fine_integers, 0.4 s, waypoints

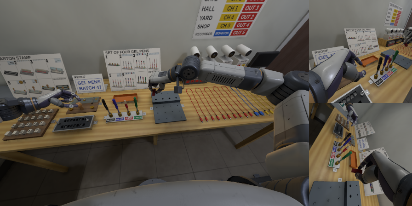R 542 -57 205, 24 16 -96, 36 90 24, 4, tips 16 32 124, 16 59 125, 7 44 70, -10 40 62, -22 39 57. L 534 353 173, 3 -73 -68, -92 24 -30, 10, tips 15 -29 124, 15 -64 125, 7 -44 74, -10 -40 66, -21 -39 60. Base. Head -7 49. Camera 127 -10 577, 66 -8 -75, -12 -99 0
54162,-5749,20480,5856,28582,3004,442,1613,3178,12420,1571,5865,12536,665,4376,7017,-984,4042,6237,-2171,3915,5656,53418,35280,17278,14252,-21133,9445,1001,1521,-2898,12403,1545,-6428,12487,651,-4369,7411,-992,-4005,6597,-2101,-3898,5954,0,0,0,-1196,8491

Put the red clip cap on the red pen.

53787,3172,21730,3360,24631,2021,0,1628,3462,12347,1555,5542,12427,656,4355,7070,-994,4035,6298,-2146,3916,5654,53429,35297,17276,14253,-21130,9451,1019,1524,-2852,12404,1533,-6443,12485,642,-4362,7338,-995,-4005,6598,-2069,-3901,5964,0,19,-2,-1187,8494
